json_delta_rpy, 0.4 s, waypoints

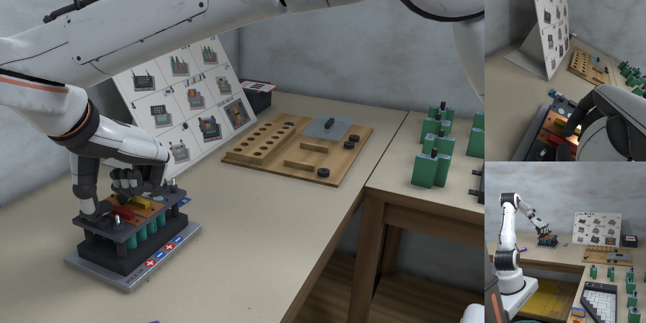R 675 108 90, 12 0 -99, 2 -100 0, 4, tips 24 49 155, 26 85 157, 9 62 96, -14 59 85, -31 57 77. Base. Camera 173 497 469, 51 -74 -44, -83 -56 0

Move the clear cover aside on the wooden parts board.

{"arm": {"position": {"x": -3.5, "y": -40.8, "z": 26.3}, "rotation": {"roll": 0.0, "pitch": 0.7, "yaw": 6.2}, "thumb": {"thumb_x": 0.1, "thumb_y": 0.3, "thumb_z": 0.0}, "index": {"index_x": -0.4, "index_y": -0.2, "index_z": 0.5}, "middle": {"middle_x": 0.0, "middle_y": -0.1, "middle_z": 7.5}, "ring": {"ring_x": -1.0, "ring_y": 0.7, "ring_z": 5.6}, "little": {"little_x": 1.0, "little_y": 0.0, "little_z": 2.0}}}
